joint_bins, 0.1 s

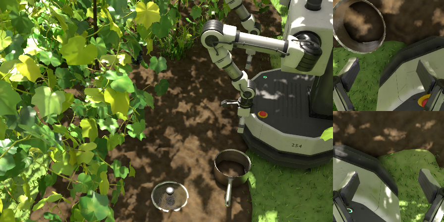R joints 103 3 142 0 40 0, 268 -252 262, 0 1 -100, -4 -100 -1, 96. L joints 103 2 143 0 40 0, 273 254 262, 2 -1 -100, 4 -100 1, 93. Torso joints 175. Camera 326 1671 1603, 16 -72 -67, -98 -22 0

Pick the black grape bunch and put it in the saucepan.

128 128 128 128 128 128 255 132 126 126 129 132 127 191 128
